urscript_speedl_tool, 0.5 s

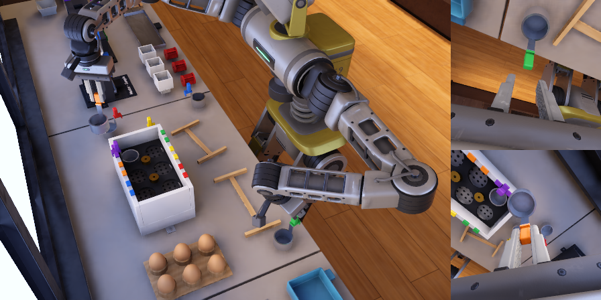R -347 787 977, 0 100 0, -99 0 12, 15. L 173 928 708, 40 87 29, -58 0 81, 33. Base. Camera 1070, 0 71 70, 100 0 0

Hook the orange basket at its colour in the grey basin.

speedl(in_tool([0.082, -0.052, 0.000, 0.00, 0.00, -1.39]), a=5) # right
rq_move(255) # right
speedl(in_tool([0.000, 0.000, 0.000, 0.00, 0.00, 0.00]), a=5) # left
rq_move(178) # left
set_base([0.000, 0.000, 0.000])
